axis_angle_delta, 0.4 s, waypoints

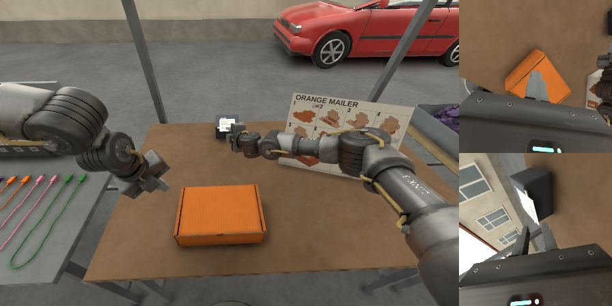R 779 -68 102, 87 30 -40, -42 2 -91, 26. L 457 148 177, 27 -24 -93, 52 -78 35, 0. Base. Camera 131 -8 614, 71 -7 -70, -9 -100 0

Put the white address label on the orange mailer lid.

right position: 4.5 -0.2 -2.2; rotation: 0.00 0.14 0.99 1.6
left position: 0.1 0.0 -0.1
base: 0.0 0.0 0.0
